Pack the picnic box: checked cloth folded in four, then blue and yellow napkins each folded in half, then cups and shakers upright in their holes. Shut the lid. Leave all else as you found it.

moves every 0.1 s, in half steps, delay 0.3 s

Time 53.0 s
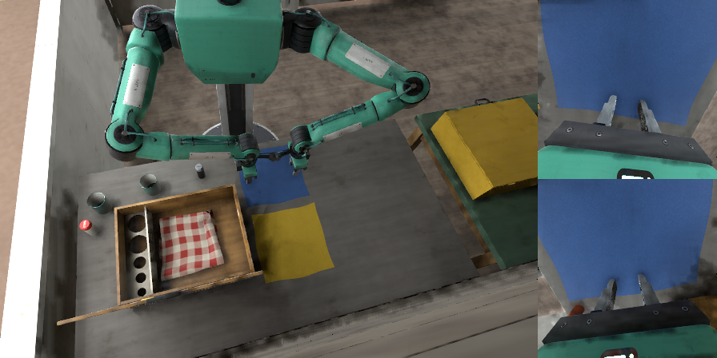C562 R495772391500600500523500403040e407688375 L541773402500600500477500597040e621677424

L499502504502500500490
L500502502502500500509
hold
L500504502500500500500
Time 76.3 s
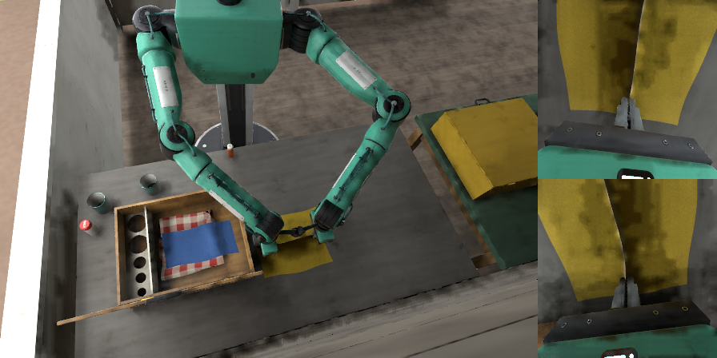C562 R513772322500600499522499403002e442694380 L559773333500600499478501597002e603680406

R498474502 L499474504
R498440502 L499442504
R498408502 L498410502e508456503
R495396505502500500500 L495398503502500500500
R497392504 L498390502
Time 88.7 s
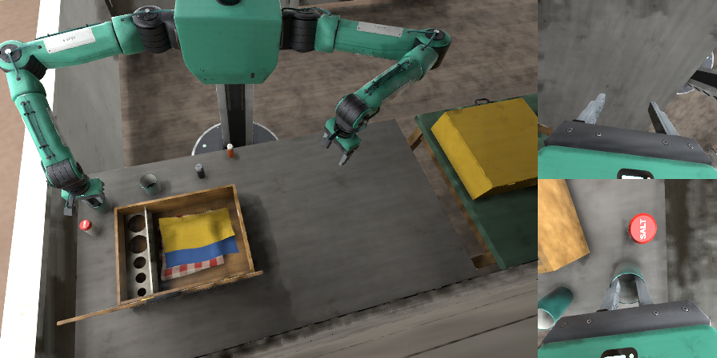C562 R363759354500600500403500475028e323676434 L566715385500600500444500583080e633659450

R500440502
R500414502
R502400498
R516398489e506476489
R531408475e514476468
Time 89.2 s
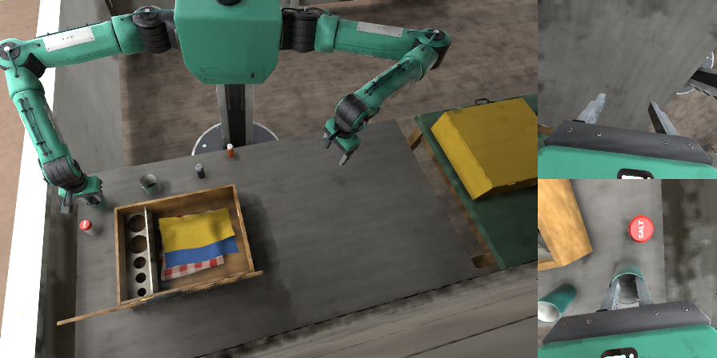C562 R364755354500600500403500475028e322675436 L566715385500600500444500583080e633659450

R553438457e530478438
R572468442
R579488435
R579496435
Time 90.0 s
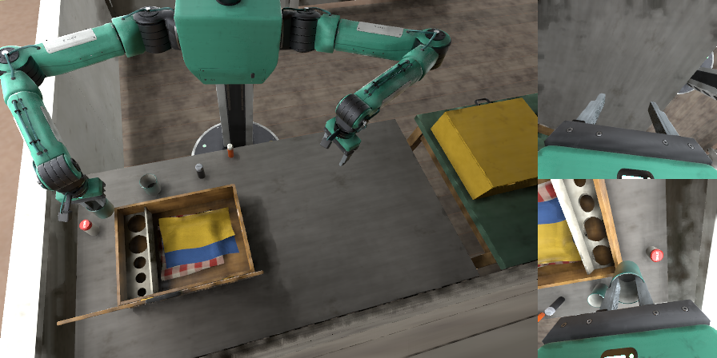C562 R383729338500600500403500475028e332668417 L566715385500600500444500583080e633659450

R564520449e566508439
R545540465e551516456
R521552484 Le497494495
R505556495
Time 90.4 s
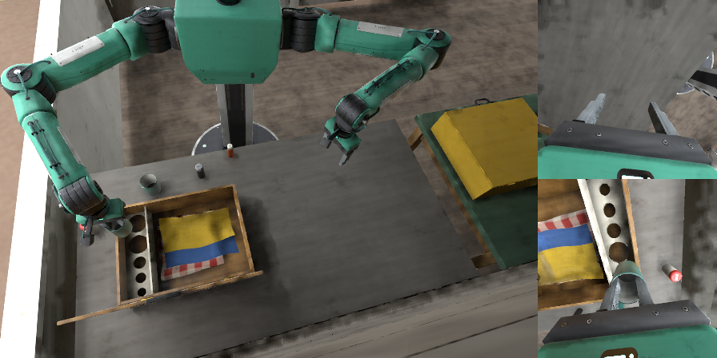C562 R398729324500600500403500475028e347667400 L566715385500600500444500583080e633659450

R498556502
R497546504
R499526504
hold
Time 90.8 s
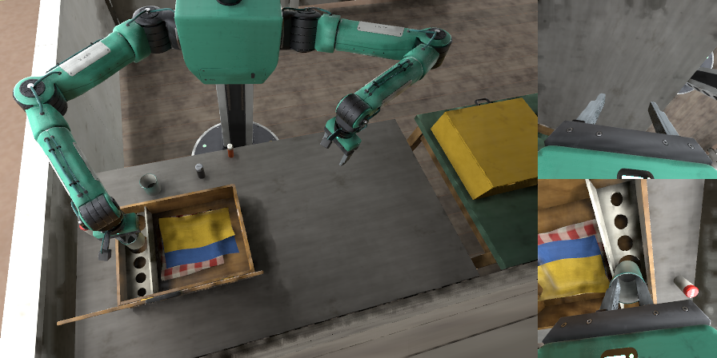C562 R407740317500600500403500475028e354671394 L566715385500600500444500583080e633658450

R500498502
hold
hold
R495498503
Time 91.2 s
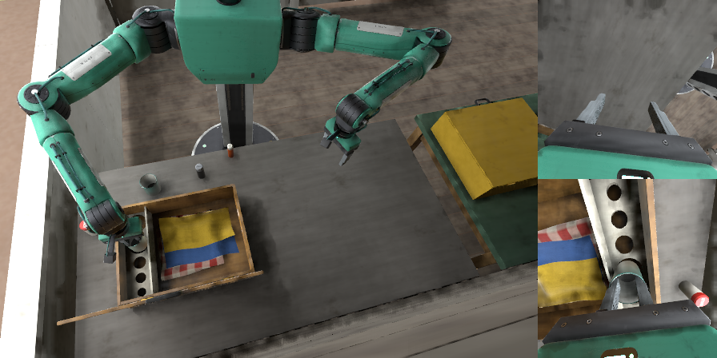C562 R406747318500600500403500475028e354674394 L566715385500600500444500583080e633658450

R493502505
R493504507
R495506505
R498508502
R500510502
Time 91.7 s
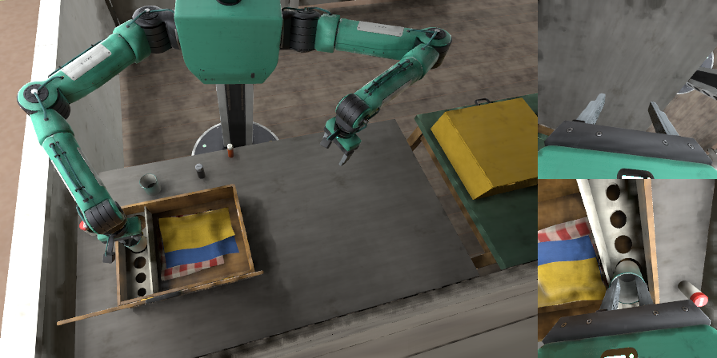C562 R406747318500600500403500475028e354674395 L566715385500600500444500583080e633658450

R502510502
R500510502
R500510502
R500510502
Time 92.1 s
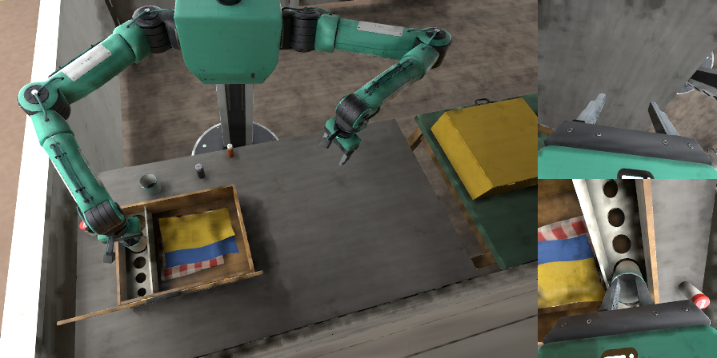C562 R405749318500600500403500475028e353675395 L566715385500600500444500583080e633658450

R500508502
R500508502
R500508502
R500510502
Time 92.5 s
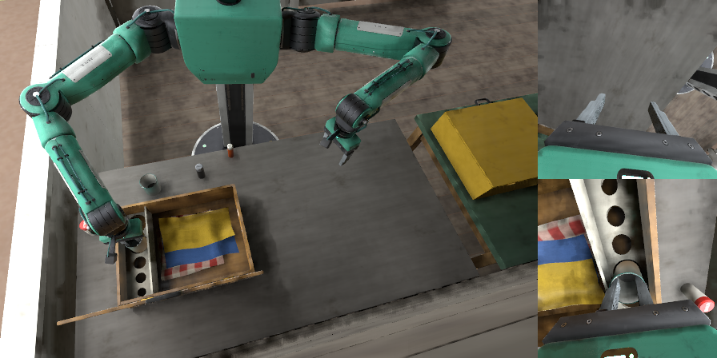C562 R405752318500600500403500475028e354677395 L566715385500600500444500583080e633658450

R498510502
R497510504
R499508504
R500508502
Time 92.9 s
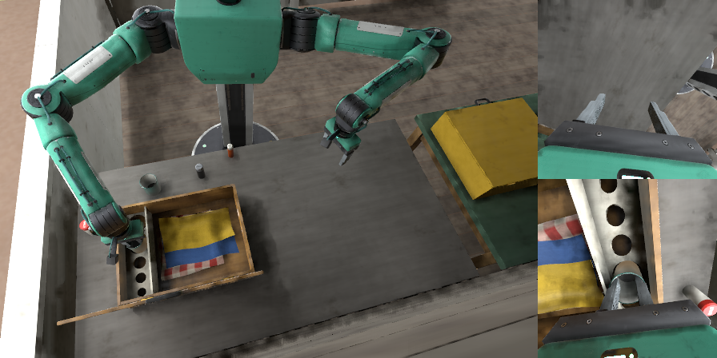C562 R405754318500600500403500475028e354678394 L566715385500600500444500583080e633658450

hold
hold
R500498502
hold
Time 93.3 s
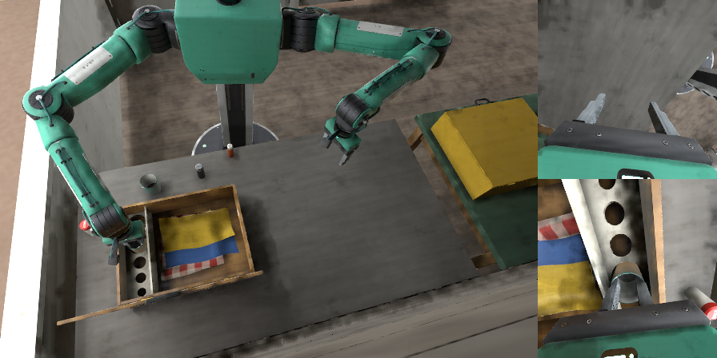C562 R405756318500600500403500475028e354679394 L566715385500600500444500583080e633658450

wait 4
R500498502500500500490
R500498502500500500490
hold
hold
R500482502
R500452502
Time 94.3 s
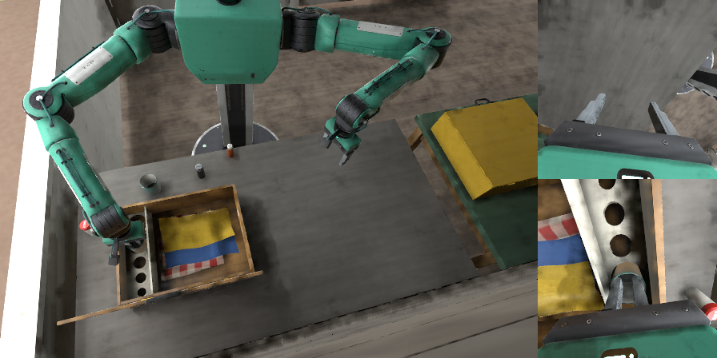C562 R405757318500600500403500475018e354679394 L566715385500600500444500583080e633658450

R499424506
R499406514
R501416539500500500497e479464516
R500450575e459474535
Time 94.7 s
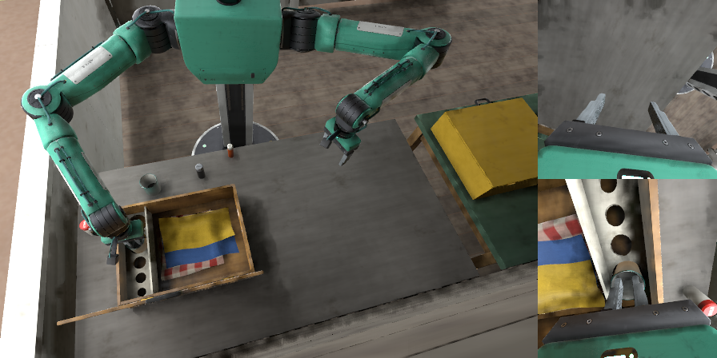C562 R405752318500600500403500475018e354677395 L566715385500600500444500583080e633658450

R501482604e449486548
R500496614
R502496614502502500500
R502498614
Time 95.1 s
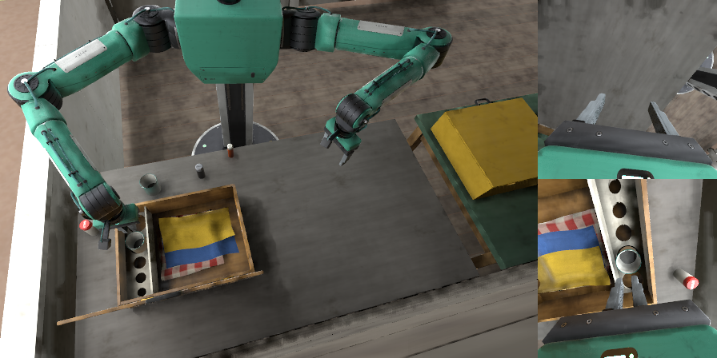C562 R405736326500600499403500475015e347670400 L566715385500600500444500583080e633658450

R502500614
R502500614e462498552
R502500602
R503500586
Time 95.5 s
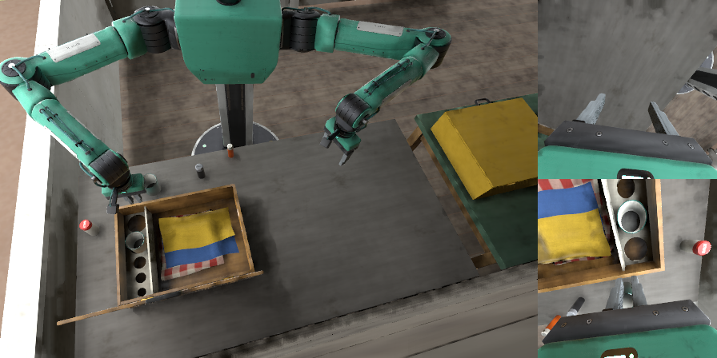C562 R406736347500600499403499476015e336670412 L566715385500600500444500583080e633658450

R502502557
R501500529
hold
hold
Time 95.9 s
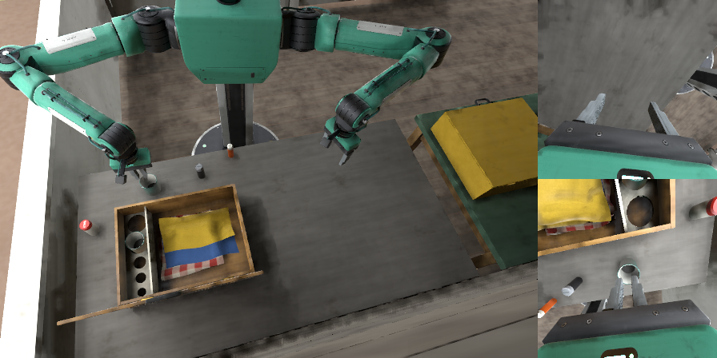C562 R406736371500600499403500476015e329670423 L566715385500600500444500583080e633658450

hold
hold
R496520501
R494544499
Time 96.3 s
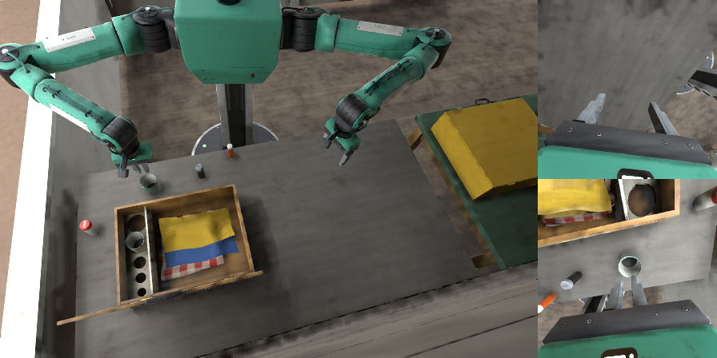C562 R406736375500600500403500476015e328670424 L566715385500600500444500583080e633658450

R494562499
R494566499
R496562501
R500556502500498500500e506514489
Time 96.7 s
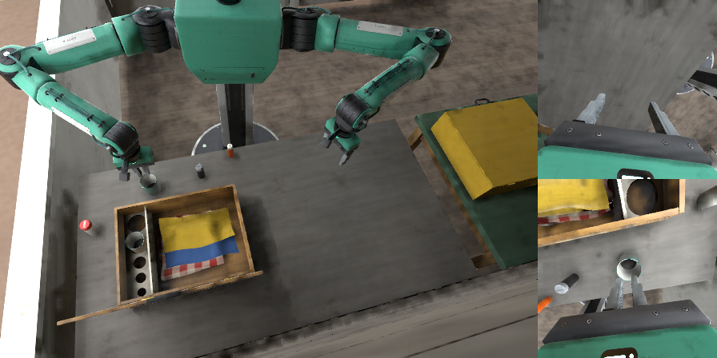C562 R406742374500600500403500476015e328672424 L566715385500600500444500583080e633658450

R500546502e508510487
R500536502e503508492
R500520502
hold
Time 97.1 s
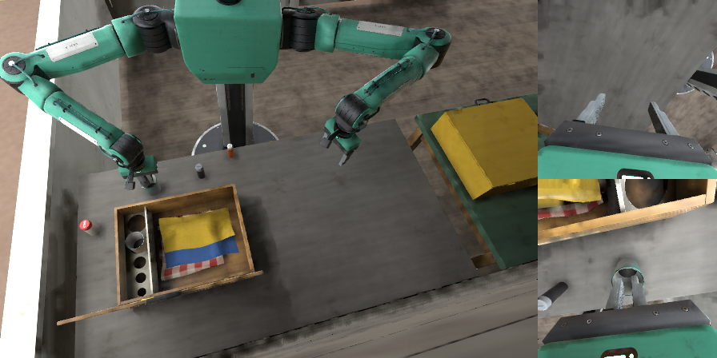C562 R405756374500600501403500475015e329676423 L566715385500600500444500583080e633658450

hold
hold
R500498502500500500516
hold
hold
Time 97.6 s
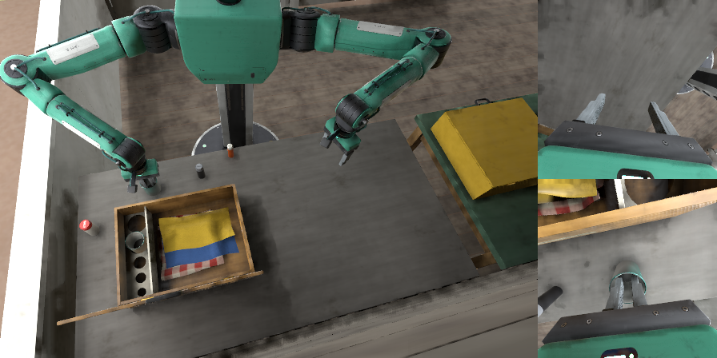C562 R405760374500600500403500475015e329677422 L566715385500600500444500583080e633658450

hold
R502484502
R502460502
R500432502
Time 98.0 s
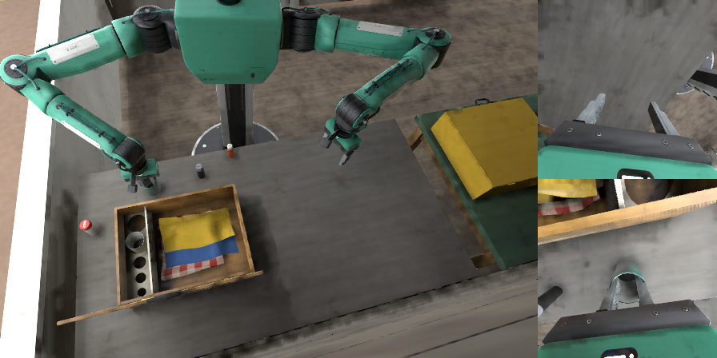C562 R405760374500600501403500475028e329677422 L566715385500600500444500583080e633658450

R500412502
R499404496
R499404484e500468500 Le499502496
R495420460e511470484
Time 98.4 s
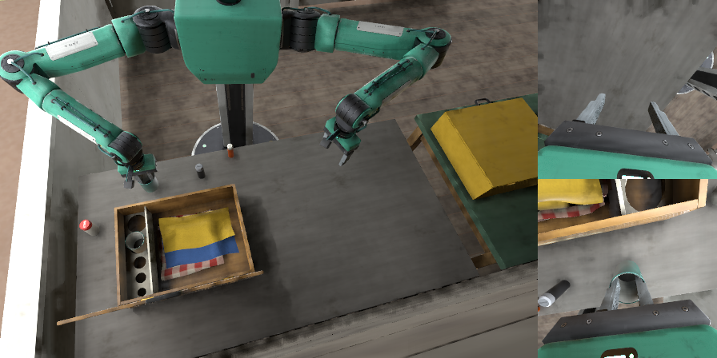C562 R405749374500600500403500475028e328675423 L566715385500600500444500583080e633658450

R492446433e520478469
R491472415
R489488406
R489498404
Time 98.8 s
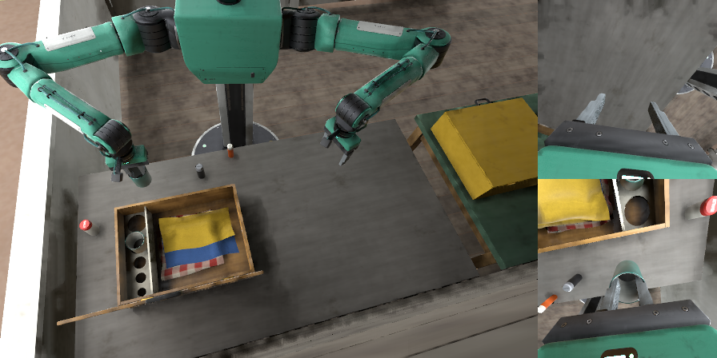C562 R404731368500600500403500475028e328669423 L566715385500600500444500583080e633658450

R489502404
R490514419e534504457
R494536444e528508467
R495552471e518514479
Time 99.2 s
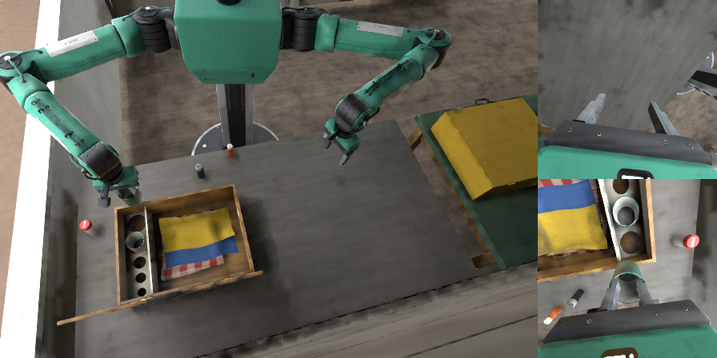C562 R402729350500600501403500475029e335668414 L566715385500600500444500583080e633658450

R497558491
R498554502
R499548504
R500534502
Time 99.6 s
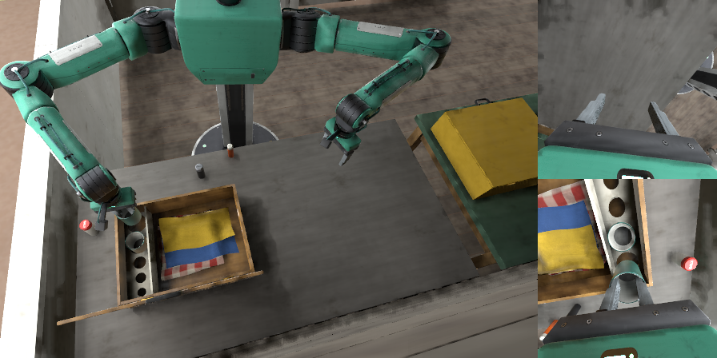C562 R401737336500600501403500475029e340669407 L566715385500600500444500583080e633659450

R500514502
R500502502
hold
hold
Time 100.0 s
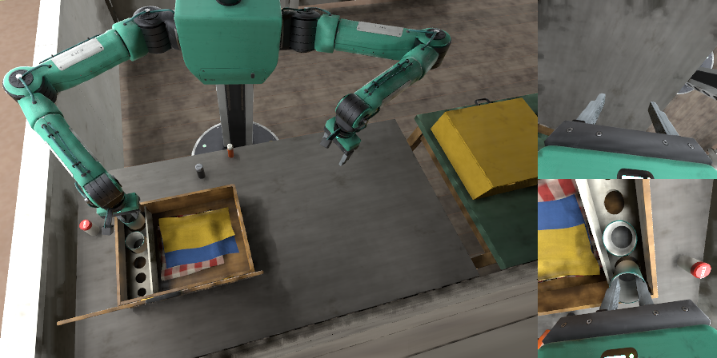C562 R400746336500600501403500475028e341674406 L566715385500600500444500583080e633659450

hold
R500504502
R500508502
R500510502
R500508502
R500508502
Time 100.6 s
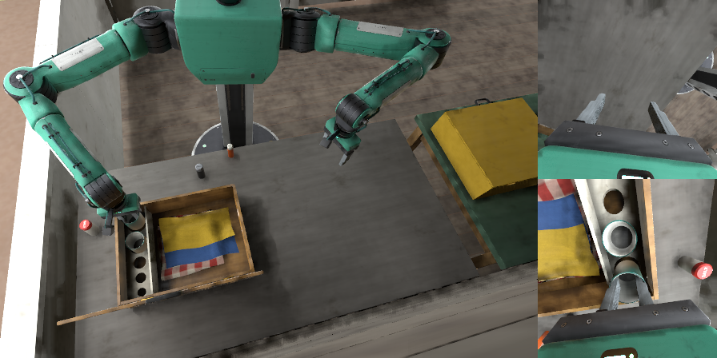C562 R400747337500600500403500475028e341674406 L566715385500600500444500583080e633659450

R500508502
R500510502
R500510502
R500510502
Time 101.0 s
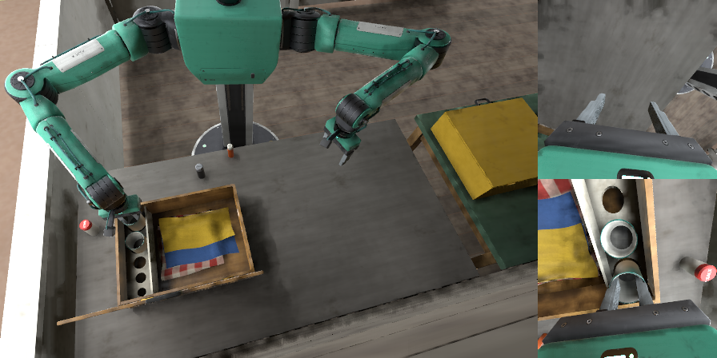C562 R400750336500600500403500475028e341675406 L566715385500600500444500583080e633659450

R502510502
R502508502
R500508502
R500508502
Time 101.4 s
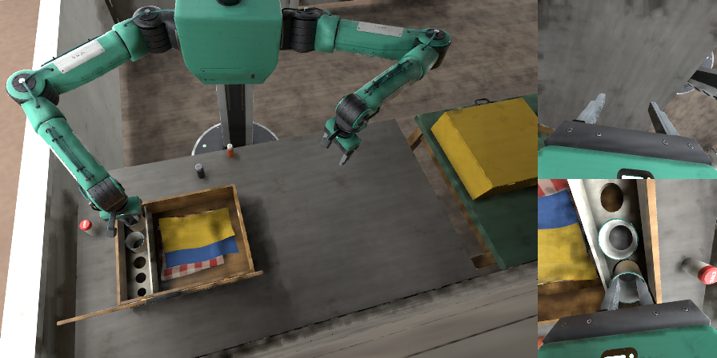C562 R400752336500600501403500475028e341676406 L566715385500600500444500583080e633659450

R500510502
R500510502
R500510502
R500506502
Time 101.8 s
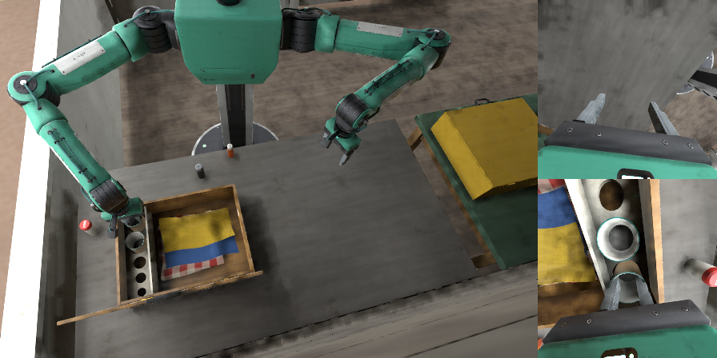C562 R401755336500600500403500475028e342677406 L566715385500600500444500583080e633659450

hold
R500498502
hold
hold
hold
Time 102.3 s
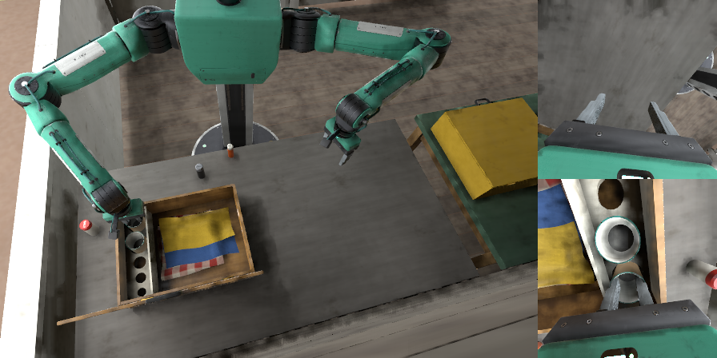C562 R401757336500600500403500475029e342678406 L566715385500600500444500583080e633659450

hold
hold
R500498502500500500490
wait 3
R500488502
R500462500
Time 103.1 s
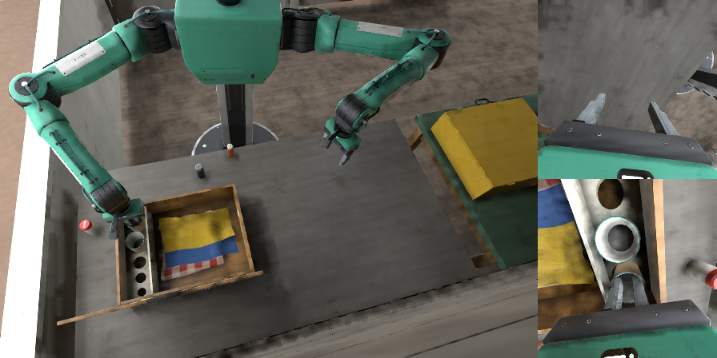C562 R401757337500600501403500475019e342678405 L566715385500600500444500583080e633659450

R500434502
R503412505
R515412519498500500536
R539440544496500499500e495476507 Le499500496
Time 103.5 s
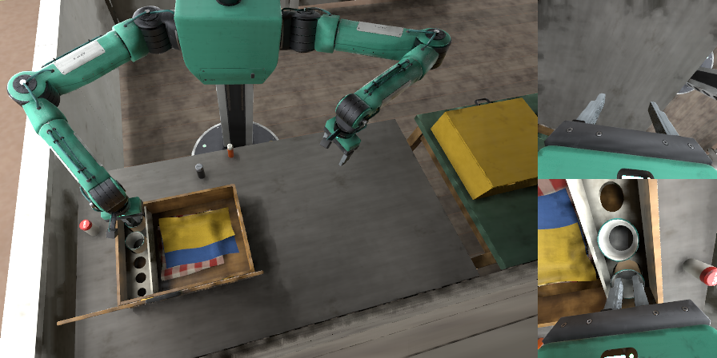C562 R400751336500600500403500475019e341677406 L566715385500600500444500583080e633659450

R560470564496500497500e497484504
R572488572496500497500
R573496576494500499500
R573500576494500499500
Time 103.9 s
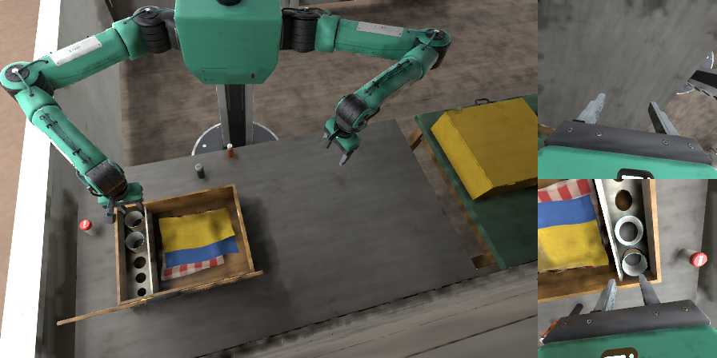C562 R406737342500600498403500475052e339671408 L566715385500600500444500583080e633659450

R572498576494500497500
R572498576494500497500e520498479
R572498576e525496472
R573498576496500497500e535496466
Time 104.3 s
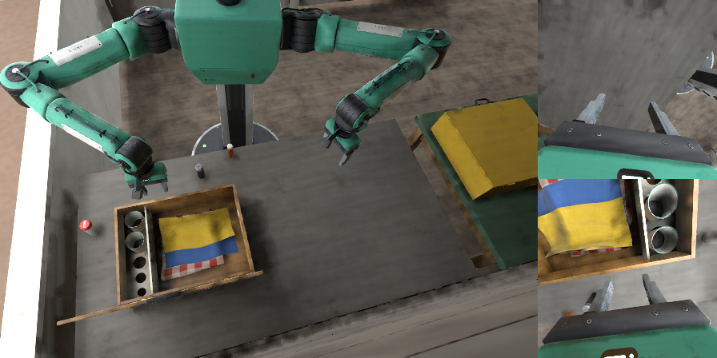C562 R422736358501600494403500476055e340671407 L566715385500600500444500583080e633659450

R572498574494500497500
R572500576494500499500
R572498576494500499500
R572498576494500497500
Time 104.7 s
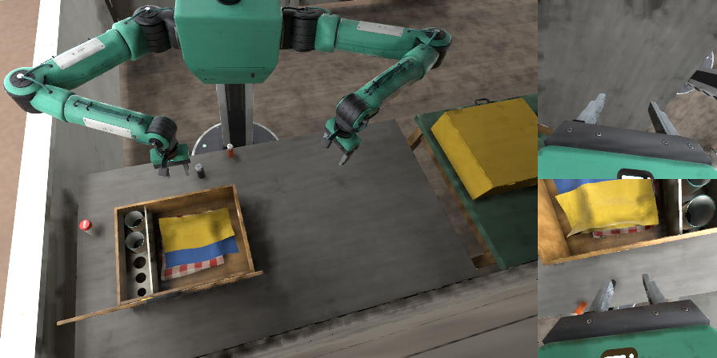C562 R438736374503599490403500476055e345670402 L566715385500600500444500583080e633658450

R570498576496500497500e574502450
R572498576496500497500 Le498500498
R572498576494500499500
R572496576494500497500
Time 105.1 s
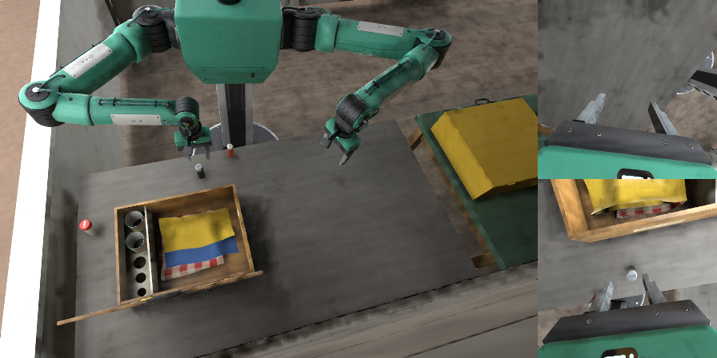C562 R454736390504599486403500476055e358671392 L566715385500600500444500583080e633658450

R566500571494500497500
R558498561
R542498546498498500500
R520500526
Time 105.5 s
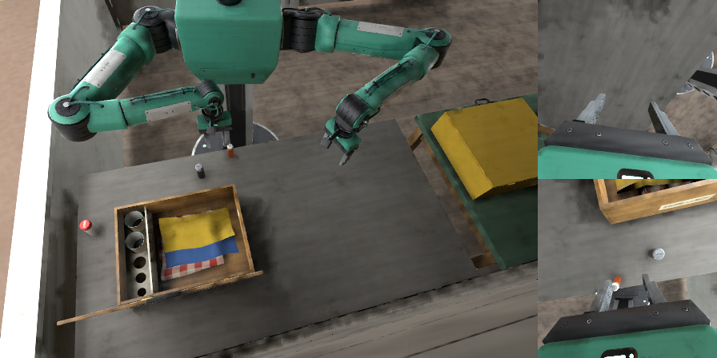C562 R470736406505598482403500476055e379671380 L566715385500600500444500583080e633658450

R503500509498500498500
hold
hold
hold
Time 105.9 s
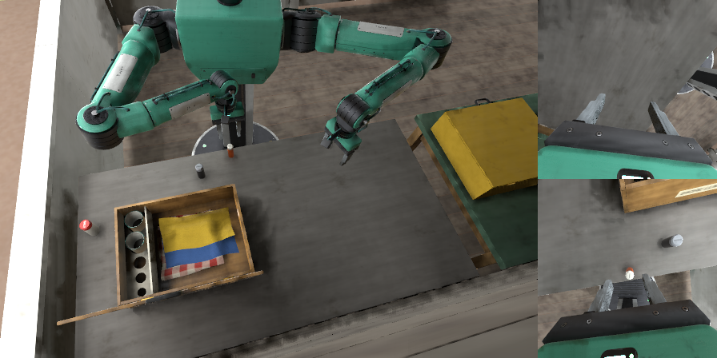C562 R478736414505598480403500476055e397672375 L566715385500600500444500583080e633658450

hold
hold
R496500499
hold
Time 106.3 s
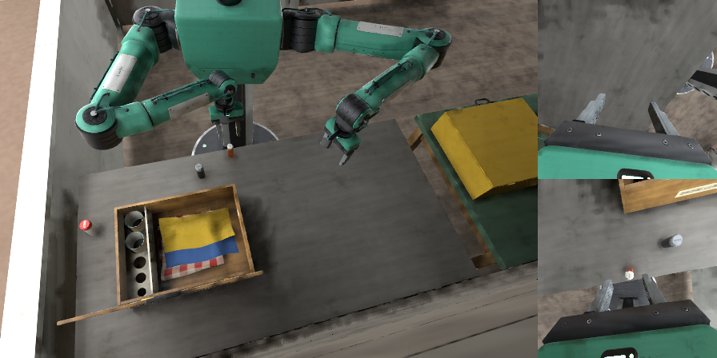C562 R477736414506598479403500476055e397673375 L566715385500600500444500583080e633658450

hold
hold
R499520504500500500486 Le499490496
R500544502
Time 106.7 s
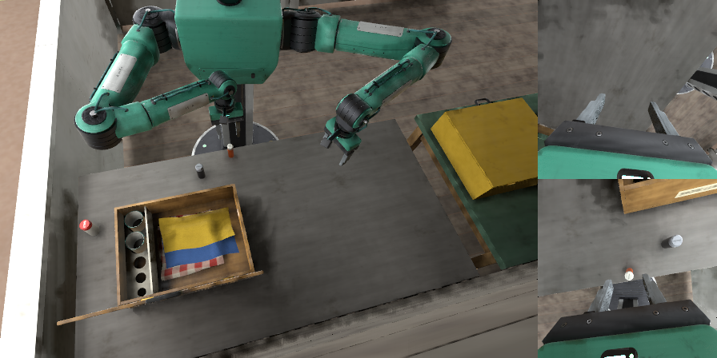C562 R477736414506598479403500476055e396673376 L566715385500600500444500583080e633658450

R498562502
R498568502502500500500
R498562502
R497554504
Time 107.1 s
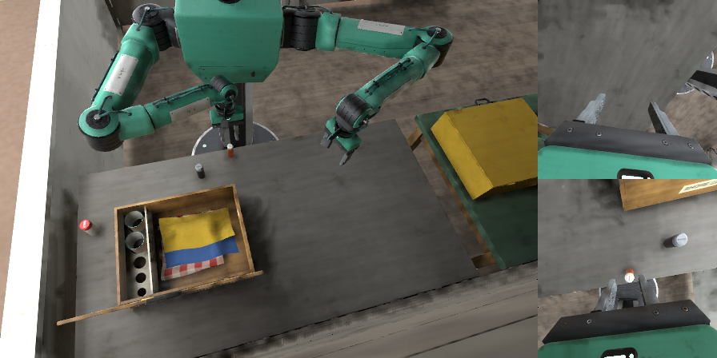C562 R477742414505598479403500476041e397675376 L566715385500600500444500583080e633657450

R497546504e505524505
R498536502e505518505
R498518502
R498506502
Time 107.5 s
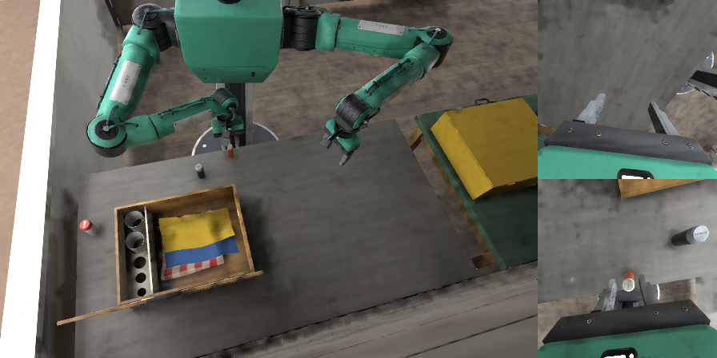C562 R477756414505598480403500476041e397685376 L566715385500600500444500583080e633657450

hold
hold
hold
hold
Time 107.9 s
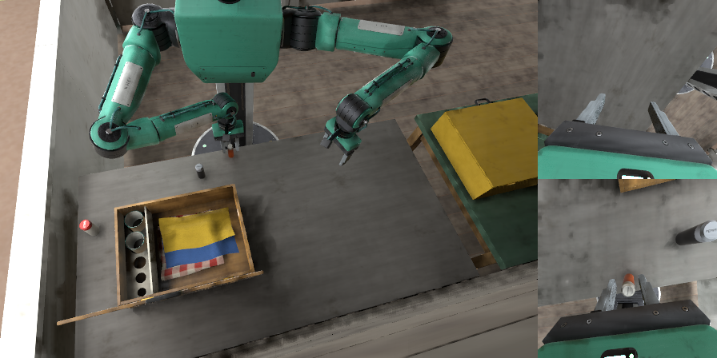C562 R477760414505598480403500476041e397688377 L566715385500600500444500583080e633657450

R497498504
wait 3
R498498502500500500495
hold
R498498502498500500495
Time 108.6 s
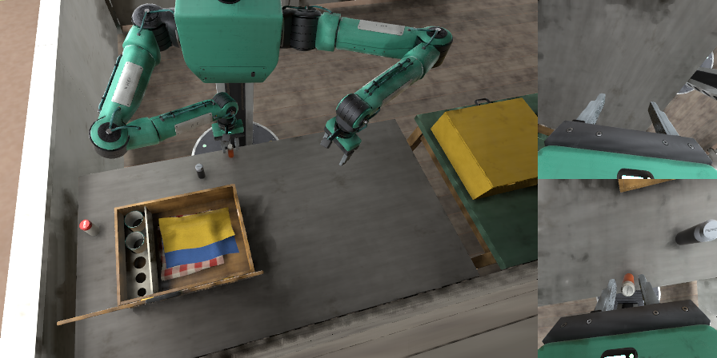C562 R477760414505598480403500476041e397688377 L566715385500600500444500583080e633657450

hold
R500500502500500500495
hold
R498498502500500500495
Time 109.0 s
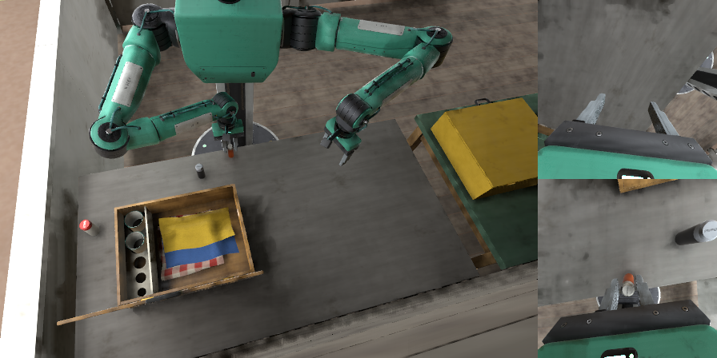C562 R477760414505598480403500476030e397688377 L566715385500600500444500583080e633657450

hold
R498498502500500500495
hold
R500484502500500500495
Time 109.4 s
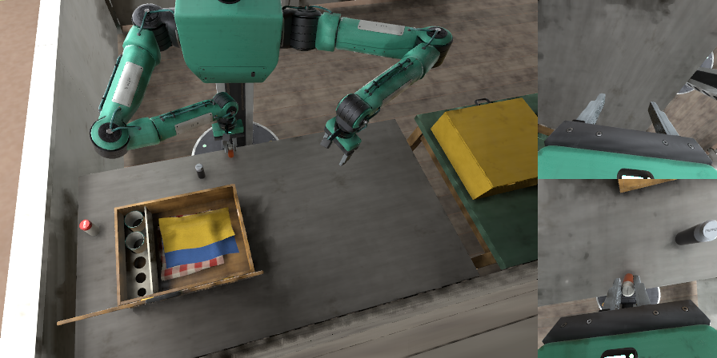C562 R477760414505598480403500476022e397688377 L566715385500600500444500583080e633657450

R498456502500500500504
R498426502
R498406500e497438495
R495400493e488428498
R488404477e467428504 Le498496498
